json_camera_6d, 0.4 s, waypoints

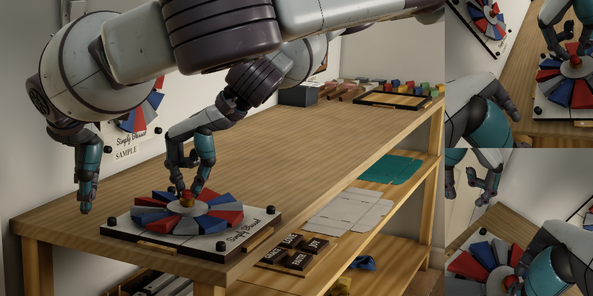R -67 70 1413, -6 96 26, -88 -17 44, 3, tips 22 41 152, 24 74 154, 9 54 85. L -243 88 1303, -2 96 27, 5 27 -96, 23, tips 21 -27 153, 22 -88 154, 9 -55 92. Base. Camera 531, 2 -96 -27
{"right": {"position": [-0.067, 0.070, 1.413], "rotation": [-0.467, 0.207, -0.860, -0.882, -0.175, 0.437], "gripper": 0.003, "thumb": [0.022, 0.041, 0.152], "index": [0.024, 0.074, 0.154], "middle": [0.009, 0.054, 0.085]}, "left": {"position": [-0.243, 0.088, 1.303], "rotation": [0.998, 0.007, 0.055, 0.051, 0.271, -0.961], "gripper": 0.023, "thumb": [0.021, -0.027, 0.153], "index": [0.022, -0.088, 0.154], "middle": [0.009, -0.055, 0.092]}, "base": [0.000, 0.000, 0.000]}

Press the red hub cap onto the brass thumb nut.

{"right": {"position": [-0.067, 0.071, 1.413], "rotation": [-0.467, 0.207, -0.860, -0.882, -0.175, 0.437], "gripper": 0.010, "thumb": [0.022, 0.036, 0.152], "index": [0.023, 0.079, 0.154], "middle": [0.009, 0.054, 0.086]}, "left": {"position": [-0.243, 0.088, 1.303], "rotation": [0.998, 0.007, 0.055, 0.051, 0.271, -0.961], "gripper": 0.023, "thumb": [0.021, -0.028, 0.153], "index": [0.022, -0.088, 0.154], "middle": [0.009, -0.055, 0.092]}, "base": [0.000, 0.000, 0.000]}
